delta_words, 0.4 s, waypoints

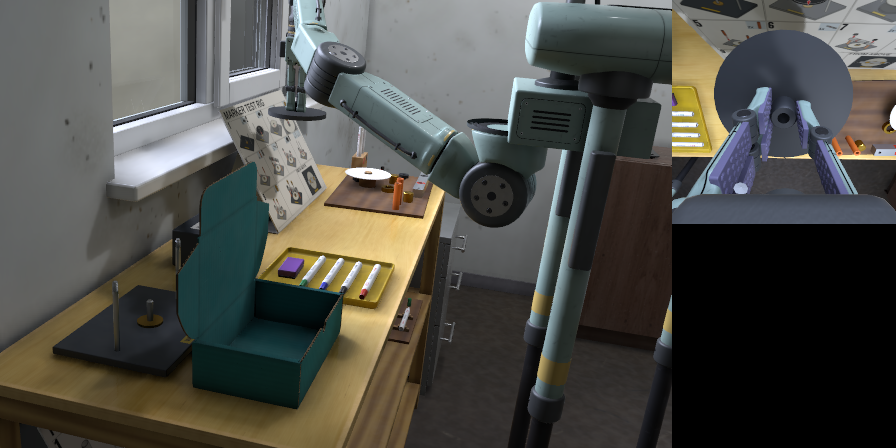R -70 240 1584, 0 100 0, 23 0 97, 23. Base. Camera 521, 2 32 95, 100 -7 0

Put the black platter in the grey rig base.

R up 1 close 11 B501565499
